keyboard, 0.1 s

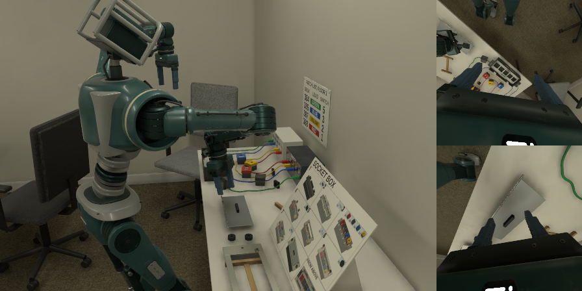R 10 641 1304, 18 97 -13, 59 0 81, 64. L -212 279 1533, 0 100 0, -58 0 82, 110. Base. Camera 728, -1 34 94, 100 3 0

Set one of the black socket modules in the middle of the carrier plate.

R> a4 f3 w17 k1 q7 l3
